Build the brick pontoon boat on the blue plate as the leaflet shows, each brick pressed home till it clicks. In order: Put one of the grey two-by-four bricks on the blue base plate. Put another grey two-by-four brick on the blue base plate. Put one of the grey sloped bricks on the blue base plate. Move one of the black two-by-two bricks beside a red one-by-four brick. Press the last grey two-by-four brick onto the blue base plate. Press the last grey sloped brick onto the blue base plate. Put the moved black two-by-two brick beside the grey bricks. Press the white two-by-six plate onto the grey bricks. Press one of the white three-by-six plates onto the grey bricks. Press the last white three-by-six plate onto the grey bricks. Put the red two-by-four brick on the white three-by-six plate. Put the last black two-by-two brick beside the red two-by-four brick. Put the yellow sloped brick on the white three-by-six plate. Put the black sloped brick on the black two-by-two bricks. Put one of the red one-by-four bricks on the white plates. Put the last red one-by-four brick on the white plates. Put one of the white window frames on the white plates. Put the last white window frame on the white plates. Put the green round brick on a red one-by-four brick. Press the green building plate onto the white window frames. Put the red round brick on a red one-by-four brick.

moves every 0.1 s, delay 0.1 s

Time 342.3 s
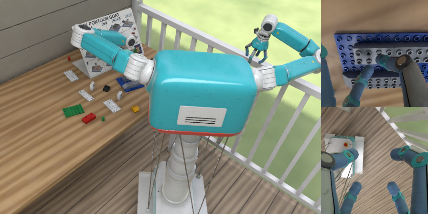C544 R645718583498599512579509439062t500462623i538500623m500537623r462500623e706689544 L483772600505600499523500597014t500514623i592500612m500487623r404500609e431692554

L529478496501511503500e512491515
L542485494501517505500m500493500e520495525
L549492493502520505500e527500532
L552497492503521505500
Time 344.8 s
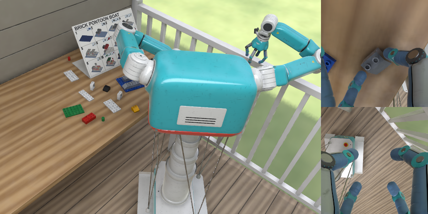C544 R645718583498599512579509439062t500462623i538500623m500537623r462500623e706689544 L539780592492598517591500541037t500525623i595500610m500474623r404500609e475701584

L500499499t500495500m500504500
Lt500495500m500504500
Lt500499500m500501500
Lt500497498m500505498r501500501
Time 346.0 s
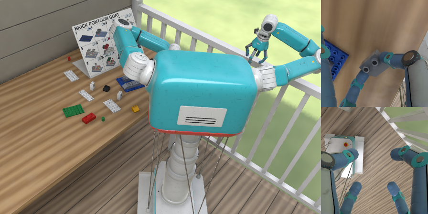C544 R645718583498599512579509439062t500462623i538500623m500537623r462500623e706689544 L534771592494598518596500530025t500518622i587500616m500480622r413500616e471696583

L449489500500529500500
L447496500500529501500e449485465
L447499500500528501500e452483461
L446499501500529500500
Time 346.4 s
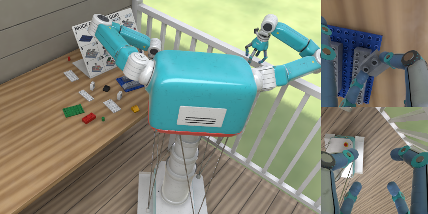C544 R645718583498599512579509439062t500462623i538500623m500537623r462500623e706689544 L513767592502598519599500487025t500518622i581500620m500480622r414500617e448687571

L446499501500529500500
L446499500499529501500
L447499501500529501500
L448502501500529501500
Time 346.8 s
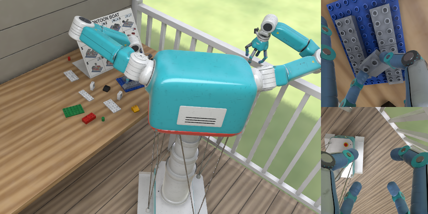C544 R645718583498599512579509439062t500462623i538500623m500537623r462500623e706689544 L490767593510598516585500447025t500518622i581500620m500480622r415500617e431681552

L452506500500529501500
L467510500500526500500
L483513500500520500500
L493509500500512501500
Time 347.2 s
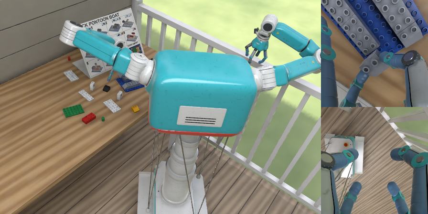C544 R645718583498599512579509439062t500462623i538500623m500537623r462500623e706689544 L473771593516598512559500419025t500518622i581500620m500480622r415500617e425680539

hold
hold
hold
L502502499500501499500e502500504
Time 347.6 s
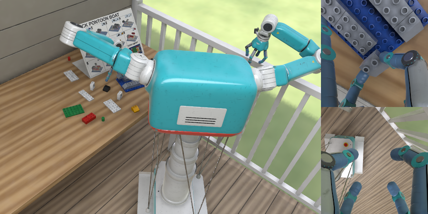C544 R645718583498599512579509439062t500462623i538500623m500537623r462500623e706689544 L472772593516598511553501415025t500518622i581500620m500480622r415500617e425681539

L503505499e502501505
L502507499e502502505
L501508499
L501508500
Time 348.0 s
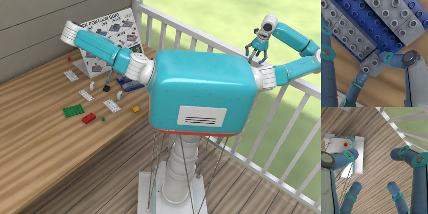C544 R645718583498599512579509439062t500462623i538500623m500537623r462500623e706689544 L473775593517598510552500415025t500518622i581500620m500480622r415500617e425682541

L500508500
L500506500
L500504500
hold
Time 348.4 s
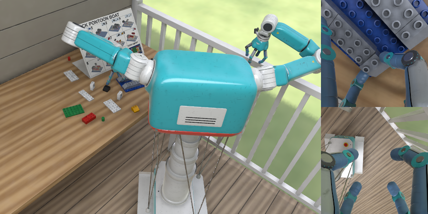C544 R645718583498599512579509439062t500462623i538500623m500537623r462500623e706689544 L473779593517598510552500415025t500518622i581500620m500480622r415500617e426683543

L500501499
hold
hold
L500503499
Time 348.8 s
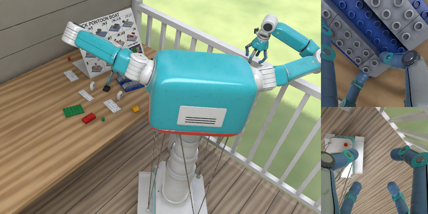C544 R645718583498599512579509439062t500462623i538500623m500537623r462500623e706689544 L473779593517598511552500415025t500518622i581500620m500480622r415500617e426684543

L500507499
L500509499
L501510500
L501509500
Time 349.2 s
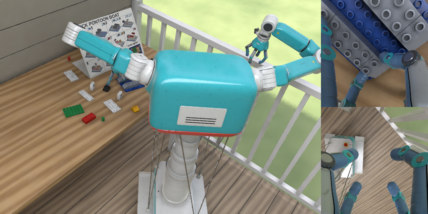C544 R645718582498599512579509439062t500462623i538500623m500537623r462500623e706689544 L473780593517598511552501415024t500518621i581500620m500480621r415500617e426684543

hold
hold
L500503499t500487493i502500499m500520490
L500499499t500499500i501500500m500501500
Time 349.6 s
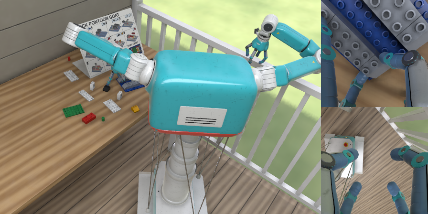C544 R645718582498599512579509439062t500462623i538500623m500537623r462500623e706689544 L473780593517598511553501415025t500517621i581500620m500479621r415500617e426685543

L500499499t500501500m500499500
L500499499t500502500m500498500
Lt500502500i499500500
Lt500502500i501500500r499500500
Lt500502500m500499500r498500499
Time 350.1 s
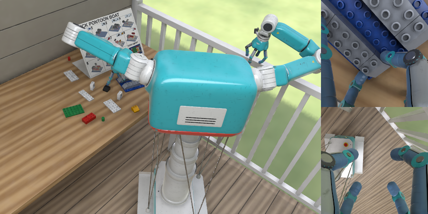C544 R645718583498599512579509439062t500462623i538500623m500537623r462500623e706689544 L473780593517598510552500415031t500521622i581500620m500476622r414500617e426684543

Li501500500
L500497500i501500500
L500488500i502500499r498500499
L500479500t500499501i514500489m500502501r490500492
L503484502496500505500
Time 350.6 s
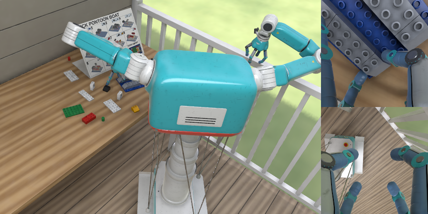C544 R645718583498599512579509439062t500462623i538500623m500537623r462500623e706689544 L473777593517598510552500415033t500522622i583500619m500475622r412500615e425682541

L505494503492501511500t500498501m500503501
L505498504494501509500t500497501m500504501
Lt500496500m500505500r499500499
Lt500496500m500505500
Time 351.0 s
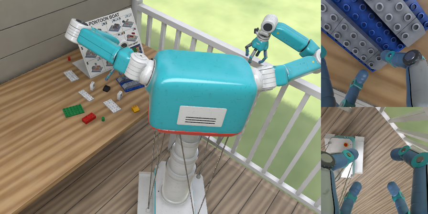C544 R645718583498599512579509439062t500462623i538500623m500537623r462500623e706689544 L474774595506600503551499414028t500520623i594500611m500479623r404500609e429682548

Lt500495500m500506500
Lm500505500
Lt500496500m500506500
Lt500495500m500506500
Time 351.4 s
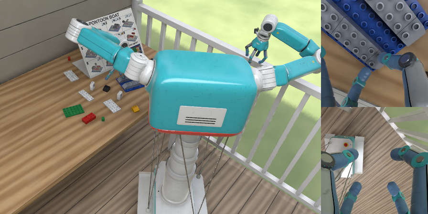C544 R645718583498599512579509439062t500462623i538500623m500537623r462500623e706689544 L474774595506600503551499414018t500515623i594500611m500484624r404500609e429682548

L500499499m500506500
Lt500495500m500506499
Lt500495500m500506499
Lt500495500m500506500
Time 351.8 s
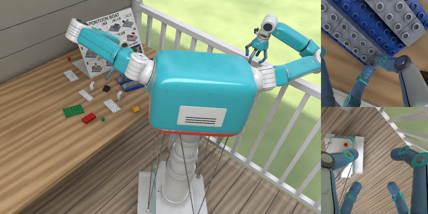C544 R645718583498599512579509439062t500462623i538500623m500537623r462500623e706689544 L474774594506600503552499414004t500509623i594500610m500491623r404500609e429682548

Lt500495500m500505500
Lt500497498m500505497
Lt500487492i499500500m500518487r503500502
Lt500484490i496500504m500523484r505500504
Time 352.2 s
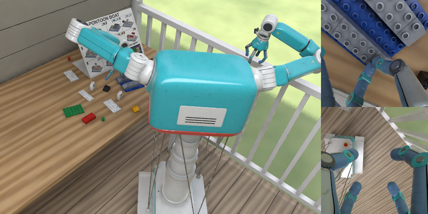C544 R645718583498599512579509439062t500462623i538500623m500537623r462500623e706689544 L474774594506600503552499414000t500505623i594500611m500496622r405500609e429682548

Lt500491496i492500506m500512494r505500504
L500500499t500497499m500505498r505500504
L500504499t500498498i497500502m500505497r505500504
L500508499i499500501m500505497r506500504
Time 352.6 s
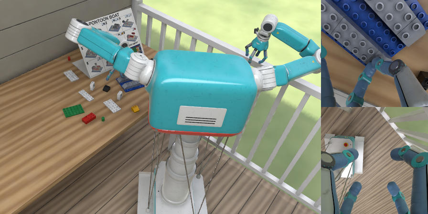C544 R645718583498599512579509439062t500462623i538500623m500537623r462500623e706689544 L474775594506600503551499414000t500505623i587500616m500495623r410500613e429682548

L500509500499500500500
L500510500t500488492i501500499m500518487r502500501
L499513501t500479485i502500498m500530473r502500501
L499515501t500476481i501500500m500535465r504500503
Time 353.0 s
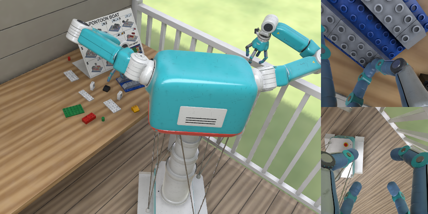C544 R645718582498599512579509439062t500462623i538500623m500537623r462500623e706689544 L475776594506600502551499414000t500503621i587500616m500496622r415500617e429683549

Li501500500r506500503
L498513501m500535466
L497506501t500484489i502500498m500528477r499500499
L497498501t500497498i503500497m500511492r490500494
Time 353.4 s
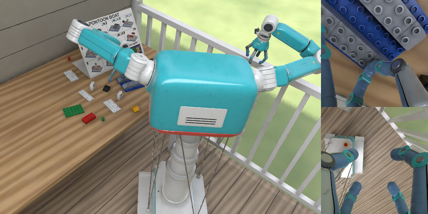C544 R645718582498599512579509439062t500462623i538500623m500537623r462500623e706689544 L475776594506600503552499414000t500501620i586500617m500496622r420500620e429684549

L497493501t500507503i510500492m500497500r485500490
L499489500t500507503i511500491m500495501r487500491
L501490499t500505502
Le500495499
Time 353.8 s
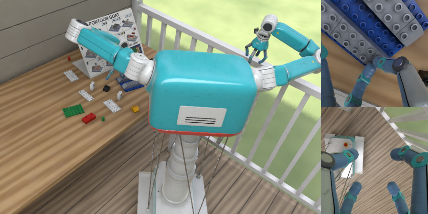C544 R645718582498599512579509439062t500462623i538500623m500537623r462500623e706689544 L474773594506600502552499414003t500509623i593500612m500492623r405500609e428682548

Lr499500499
Lm500499500
Lt500496500m500504500
L499502500t500495500m500505500
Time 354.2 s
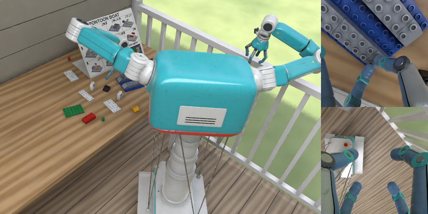C544 R645718583498599512579509439062t500462623i538500623m500537623r462500623e706689544 L474773594506600502551499414005t500509623i594500611m500491623r405500609e429681548

L499505501t500495500m500505500
L500507501501500500500t500496498i502500498m500506497
L500507500t500487492i500500499m500519488r501500500
L500507498t500484490i496500503m500522485r505500504
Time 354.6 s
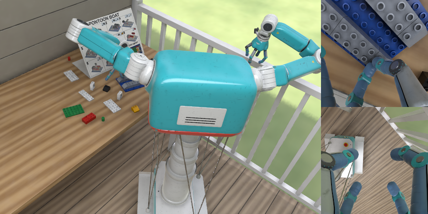C544 R645718583498599512579509439062t500462623i538500623m500537623r462500623e706689544 L474775595506600503552500414000t500505623i594500611m500495623r405500610e429682548

L500509499t500478484i496500504m500531474r505500504
L499511500t500475479i496500503m500536464r504500503
L499513501i497500502r503500502
L498516501i497500502m500536465r502500501
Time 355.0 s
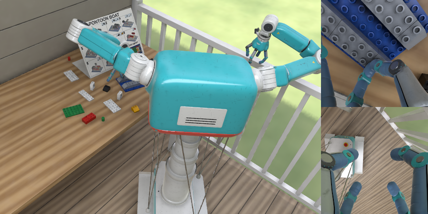C544 R645718582498599512579509439062t500462623i538500623m500537623r462500623e706689544 L475776594506600503551500414000t500501621i588500616m500495623r413500616e429683549

L498518501t500477481i496500503
Li496500503r499500499
L498518501i497500502
Li500500499r497500498
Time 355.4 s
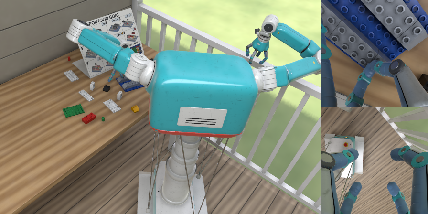C544 R645718582498599512579509439062t500462623i538500623m500537623r462500623e706689544 L475776594506600504552500414000t500501620i584500618m500495622r418500620e429683549

L498516501t500478482
L498508501t500484488i506500496m500528476
L498500501t500497497i507500495m500511492r491500494
L498493500t500507502i511500492m500497500r486500490
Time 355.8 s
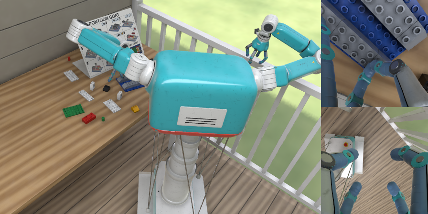C544 R645718582498599512579509439062t500462623i538500623m500537623r462500623e706689544 L475776595506600503552500414000t500502621i583500619m500495623r418500619e429683549

L499489499t500507502m500495501r488500491
L500491499i508500494r493500494
Li504500496r495500495
Li503500497r497500497
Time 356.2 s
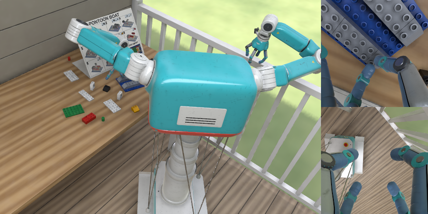C544 R645718582498599512579509439062t500462623i538500623m500537623r462500623e706689544 L474773595506600503551499414004t500509623i592500612m500491623r407500611e429682547

Li504500496
L500496499t500504500m500496500
L501487500t500512500m500487500
L503478504500499500500t500519500m500480500
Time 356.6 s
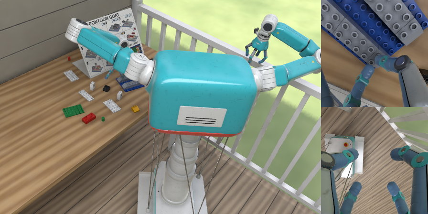C544 R645718583498599512579509439062t500462623i538500623m500537623r462500623e706689544 L474772595506600503552499414009t500512623i595500609m500489623r404500609e428682547

L512475516500497500500e509489511
L523478530499495501500
L530486540499493501500
L532494543499492501500
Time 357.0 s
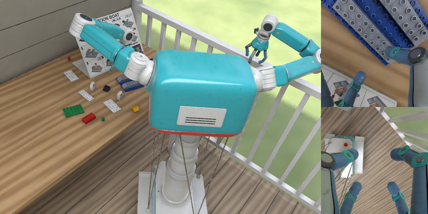C544 R645718583499599512579509439062t500462623i538500623m500537623r462500623e706689544 L481763604505600503556499417044t500529623i596500608m500471623r404500609e432678552

L532498543500493501500
L533498543500493501500
L533498543500492501500
L532499543500493501500
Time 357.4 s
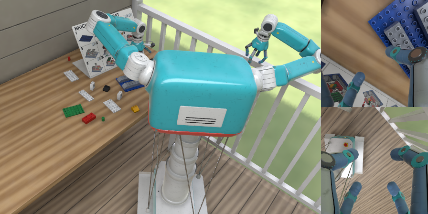C544 R645718583499599512579509439062t500462623i538500623m500537623r462500623e706689544 L495762623503600502565499424046t500529623i596500608m500470623r404500609e447681569

L532500543500493501500
L532501543500493501500
L529507540500493501500
L525513534500493501500
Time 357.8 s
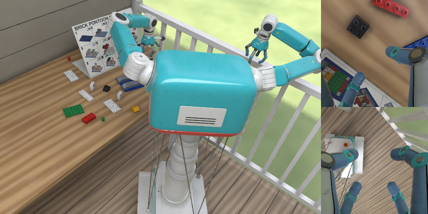C544 R645718583499599512579509439062t500462623i538500623m500537623r462500623e706689544 L509763642502600501573499432046t500529623i596500608m500470623r404500609e467688582

L515519522500493501500
L506521509500494501500
L500514502500496501500
hold
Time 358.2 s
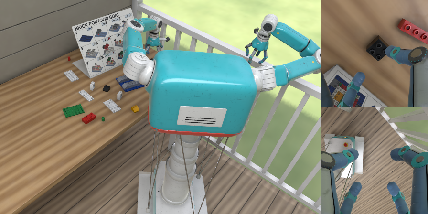C544 R645718583499599512579509439062t500462623i538500623m500537623r462500623e706689544 L515772650500600499579499439046t500529623i596500608m500470623r404500609e485698587

hold
hold
hold
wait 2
L499498500
